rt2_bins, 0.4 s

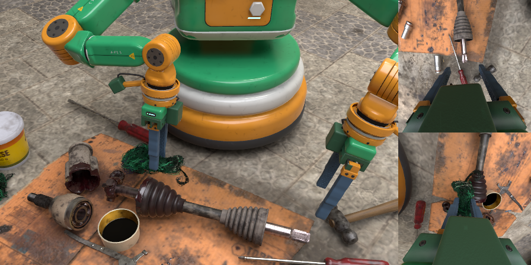R 318 -167 113, 13 -10 -99, 94 -30 15, 27. L 447 129 145, 8 -24 -97, -94 29 -15, 70. Camera 860 -92 655, -75 1 -66, 2 100 0

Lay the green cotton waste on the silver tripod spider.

0 130 122 127 129 133 127 172 128 128 128 128 128 128 32
